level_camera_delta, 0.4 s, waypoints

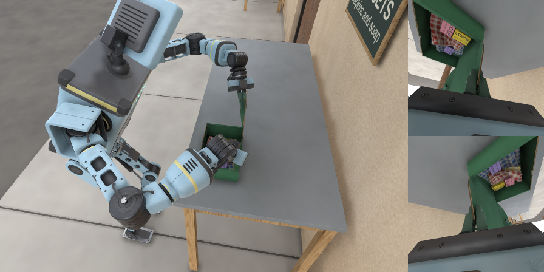R 124 776 663, 36 76 54, -83 0 56, 4. L 177 779 960, 14 77 -62, 97 0 22, 3. Base. Camera 973, 0 71 70, 100 0 0

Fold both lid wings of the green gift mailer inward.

R493500505500532501505 L493499496500467500506 B500500500
